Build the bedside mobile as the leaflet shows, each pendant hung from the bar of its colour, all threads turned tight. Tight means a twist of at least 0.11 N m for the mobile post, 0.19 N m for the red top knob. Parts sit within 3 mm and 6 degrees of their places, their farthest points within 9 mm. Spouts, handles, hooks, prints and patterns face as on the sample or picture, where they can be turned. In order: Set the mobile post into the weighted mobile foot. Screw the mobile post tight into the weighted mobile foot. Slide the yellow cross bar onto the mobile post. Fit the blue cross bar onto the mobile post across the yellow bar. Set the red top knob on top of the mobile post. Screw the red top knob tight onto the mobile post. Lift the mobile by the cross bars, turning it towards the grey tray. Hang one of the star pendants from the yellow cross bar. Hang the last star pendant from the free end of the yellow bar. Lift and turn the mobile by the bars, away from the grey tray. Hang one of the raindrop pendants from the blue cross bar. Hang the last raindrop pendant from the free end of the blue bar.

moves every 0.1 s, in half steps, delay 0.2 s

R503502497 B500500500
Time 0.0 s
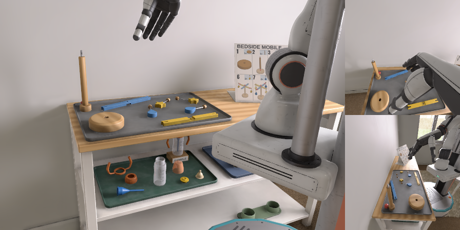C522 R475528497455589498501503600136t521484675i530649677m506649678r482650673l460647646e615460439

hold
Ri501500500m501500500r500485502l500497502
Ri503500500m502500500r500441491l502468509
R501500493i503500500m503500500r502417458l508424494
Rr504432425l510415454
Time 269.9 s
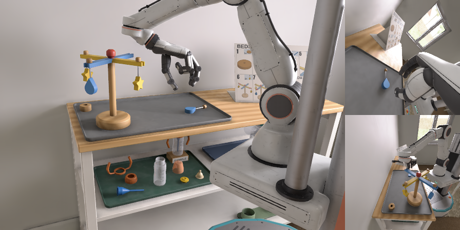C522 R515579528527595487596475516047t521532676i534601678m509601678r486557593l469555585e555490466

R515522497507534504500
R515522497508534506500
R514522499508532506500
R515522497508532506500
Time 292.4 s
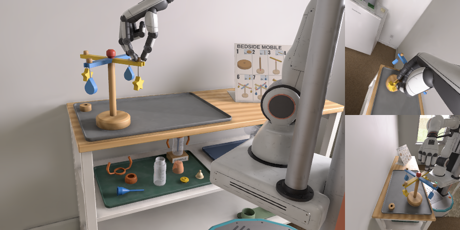C522 R475543481499600499400499492007t522551676i533580678m509578678r486558583l470558575e606481436

hold
Rr499502499l500501499
R501500493
hold
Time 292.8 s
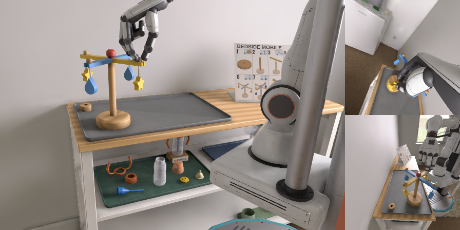C522 R475543481500600500401500487007t522551676i533579678m509578678r486559581l469559573e605481436

Rt500506498i500498499m500497499
Rt500502500i500499500m500499500
Rt500499500i500501500m500501500r500499500
Rt500499500i500502500m500501500
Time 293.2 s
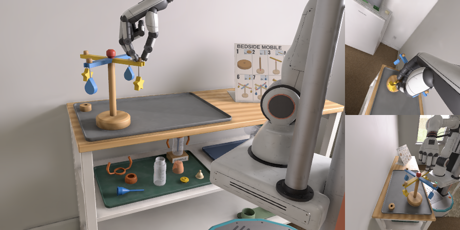C522 R475543481500600499401500487007t522551676i533579678m509578678r485561580l469560572e605481436

Rt500498500i500502500m500502500
Rt500497500i500503500m500503500
Rt500494500i500507500m500509500r500499503l500499502
Rt500491500i500510500m500513500r500499506l501497507
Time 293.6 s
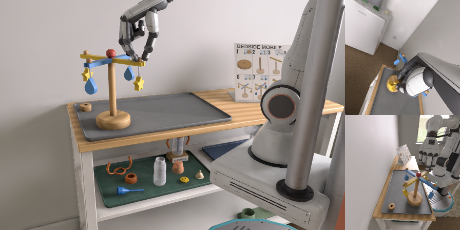C522 R475543481500600499401500487010t522549677i534581678m509580678r486560580l469560572e605481436

Rt500494500m500510500r500499505l501498504
Rm500504500r500499508l501498507
Rr500499507l501499506
Ri500501500r500499506l501499506
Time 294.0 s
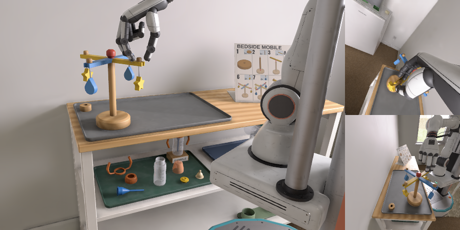C522 R475543481500600499401500487030t521541677i534591678m509592678r486559585l469557577e605481436

Rr500500503
Rr500500502
hold
hold
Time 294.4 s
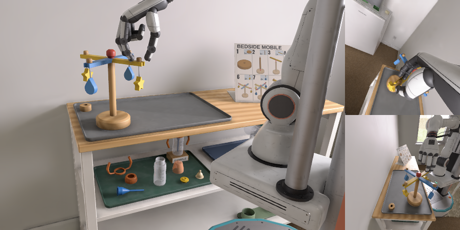C522 R475543481500600499401500487031t521540677i534593678m509593678r486557593l470556584e605481436

R501496496
R501490496
R502480494
R505474497499502502500t500498500i500502500m500503500
R512468507496504502500t500493500i500507500m500507500
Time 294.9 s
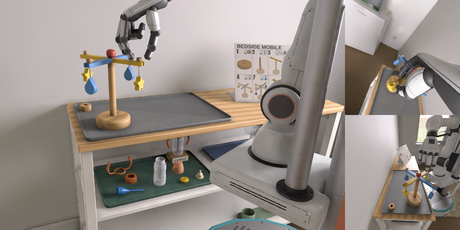C522 R475542481500600500401500487031t521540677i534593678m509593678r486557594l470556584e605481436

R520466520495506503500
R531468531492510506500
R541474542491514508500
R547476550488516508500
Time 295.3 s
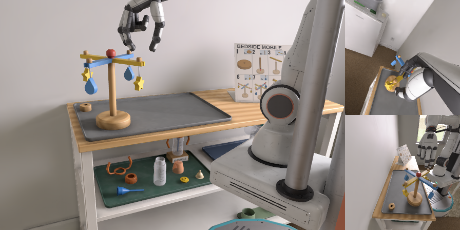C522 R478535485497600496400497491044t521534677i534599678m509599678r486557594l470556584e606481434

R550478552488516508500
R548480551488516508500
R545480549489514507500
R539484541491512505500
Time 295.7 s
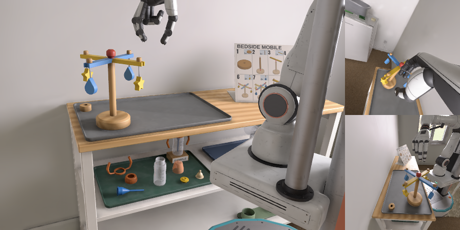C522 R487530496489599488401489503045t521533677i534600678m509600678r486557594l470556584e606482429

R531488531493510502500
R521494518494506500500
R514496509497504500500
R507498504
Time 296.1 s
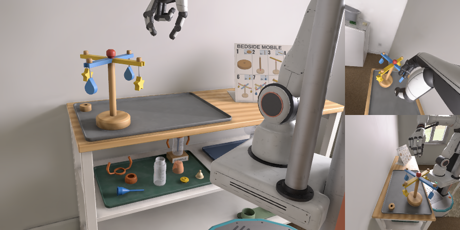C522 R494526504483597482402485512045t521533677i534600678m509600678r486557594l470556584e603482426

hold
hold
hold
hold
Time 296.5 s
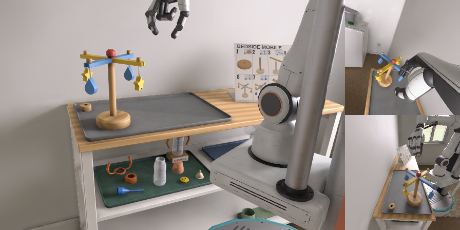C522 R495526505483597481402485514045t521533677i534600678m509600678r486557594l470556584e602482426

hold
hold
R504498498
hold
hold
R504500495
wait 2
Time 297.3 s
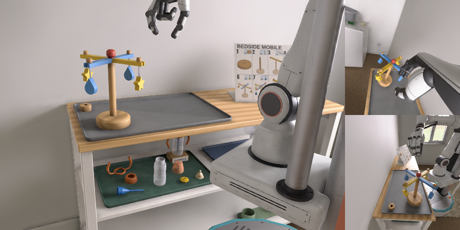C522 R495526506483597481402485514045t521533677i534600678m509600678r486557594l470556584e602482426

hold
hold
hold
hold
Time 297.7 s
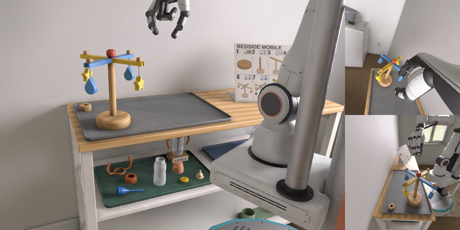C522 R495526505483597482402485514045t521533677i534600678m509600678r486557594l470556584e602482426

hold
hold
hold
hold
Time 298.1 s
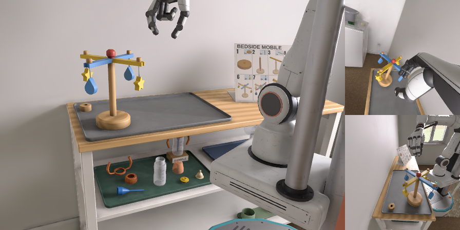C522 R495526505483597482402485514045t521533677i534600678m509600678r486557594l470556584e602482426

done
